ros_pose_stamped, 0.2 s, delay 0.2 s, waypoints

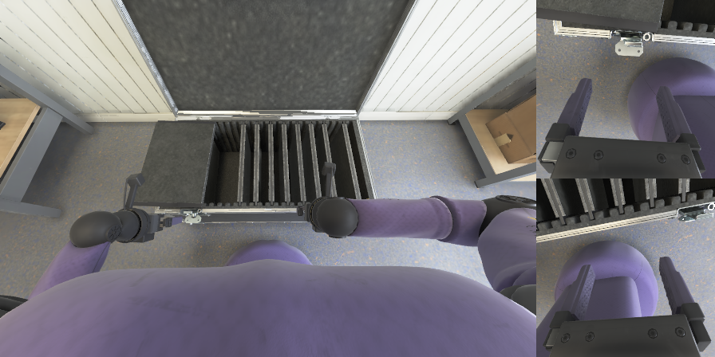R 276 -122 451, 24 -5 -97, -5 -100 4, 68. L 260 279 432, 24 -6 -97, -5 -100 5, 68. Camera 188 0 920, 36 0 -93, -1 -100 0
right_pose: {position: {x: 0.2759, y: -0.1223, z: 0.4506}, orientation: {x: 0.992, y: -0.022, z: 0.121, w: 0.025}}
right_gripper: {position: 0.0680}
left_pose: {position: {x: 0.2596, y: 0.2786, z: 0.4324}, orientation: {x: 0.992, y: -0.023, z: 0.120, w: 0.028}}
left_gripper: {position: 0.0680}

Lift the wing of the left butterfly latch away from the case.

right_pose: {position: {x: 0.2730, y: -0.1729, z: 0.4419}, orientation: {x: 0.986, y: -0.026, z: 0.163, w: 0.033}}
left_pose: {position: {x: 0.2520, y: 0.2680, z: 0.4105}, orientation: {x: 0.986, y: -0.027, z: 0.162, w: 0.037}}
